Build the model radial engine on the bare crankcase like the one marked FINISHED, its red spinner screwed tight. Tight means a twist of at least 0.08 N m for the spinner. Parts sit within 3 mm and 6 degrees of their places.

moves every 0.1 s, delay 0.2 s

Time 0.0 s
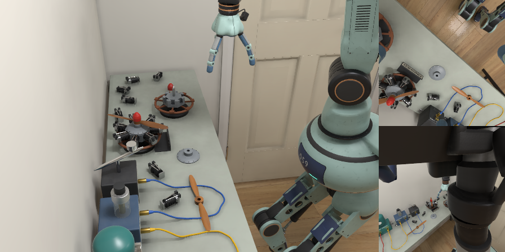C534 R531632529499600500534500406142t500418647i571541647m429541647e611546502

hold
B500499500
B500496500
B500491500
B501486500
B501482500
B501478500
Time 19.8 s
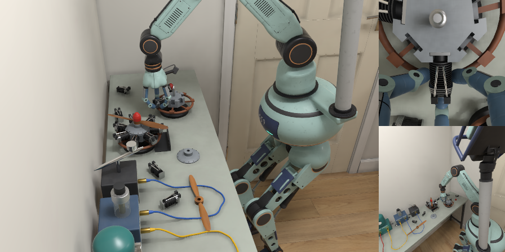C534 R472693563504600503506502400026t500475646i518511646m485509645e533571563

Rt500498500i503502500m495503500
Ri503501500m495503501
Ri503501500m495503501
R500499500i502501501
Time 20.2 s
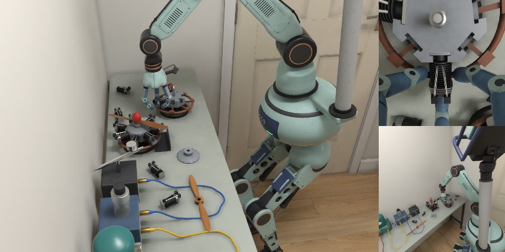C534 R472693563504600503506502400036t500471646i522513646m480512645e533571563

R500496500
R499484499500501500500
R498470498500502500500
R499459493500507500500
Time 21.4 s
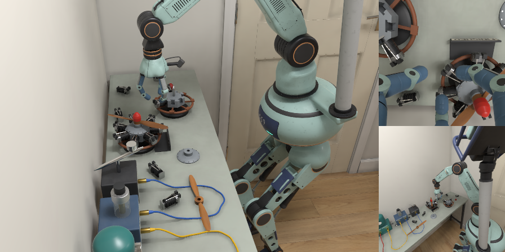C534 R475670533502600502452503413041t500471646i525514647m476514646e545563553

R506504437500533501500
R504513440499531501500
R502523443499529501500
R498535453499525501500
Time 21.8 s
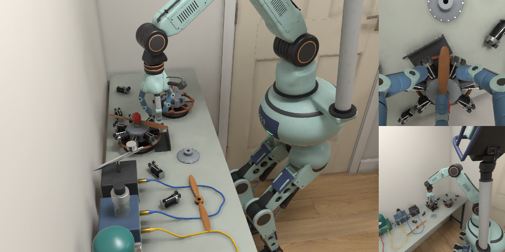C534 R477671506501600502416502446041t500471646i525514647m476514646e542569541

R496544464499521501500
R495542477498515501500
R495533487498508501500
R497519495499503501500
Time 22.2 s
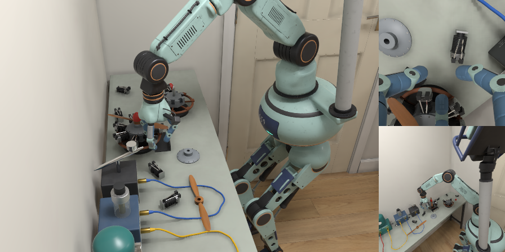C534 R476686487501600501402501478041t500471646i525514647m476514646e536581531

hold
R500501500
hold
R500502500t500498501i502501500m498501501
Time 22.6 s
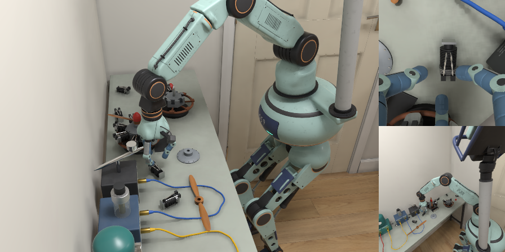C534 R475693485500600500402500483041t500471646i525514647m476514646e534584529

R498508497
R497515494t500499500
R497519494500501500500
R499519496
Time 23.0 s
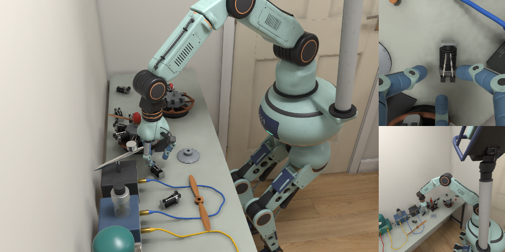C534 R475695484500600500402500483044t500470647i526515647m474515647e533586528

R499515498
R500512500
R500506500
R500502500
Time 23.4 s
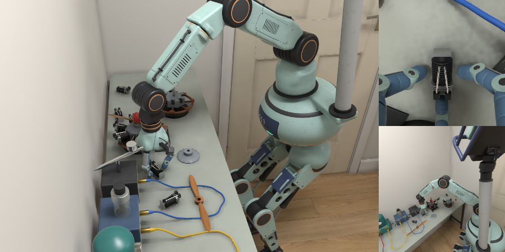C534 R474702482500600500401500483044t500470647i527515647m474515647e531591526

hold
hold
Rt500510500i495497500m505497500
hold
Rt500505500i495497500m505497500
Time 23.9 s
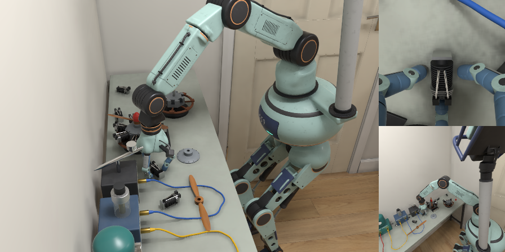C534 R474703482500600500401500483041t500472647i526515647m475514647e531591526

Rt500503500i495497500m505497500
Ri498499499m502499499
Rt500507498i493496497m507496497
Rt500511495i487492494m512493494
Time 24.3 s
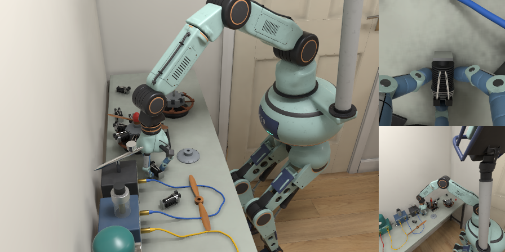C534 R474703482500600500401500483029t500479647i521512647m481511647e531591526

Ri488492494m512493494
R503492501t500508496i491493495m508495496
R507478503500499500500
R511466504500494500500i490493495
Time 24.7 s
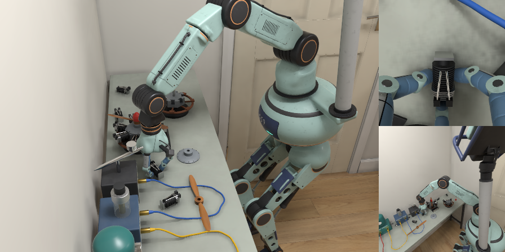C534 R475702482500600500401500483026t500480646i520512646m483510646e531590526

R513461505500485500500
R514459511500475499500t500509496i490492495m509495496
R514457521500467499500t500510496i488491494m510494495
R513464532500462500500t500512495i486490493m512493494
